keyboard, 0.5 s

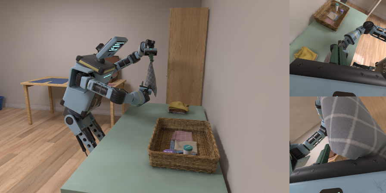R 14 359 1844, 5 -45 89, 97 22 5, 49. L 62 147 1833, 8 64 -76, -99 0 -11, 2. Base. Camera 622, 0 25 97, 100 -1 0

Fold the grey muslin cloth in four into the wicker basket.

R> a10 f2 s8 x4 L> x1
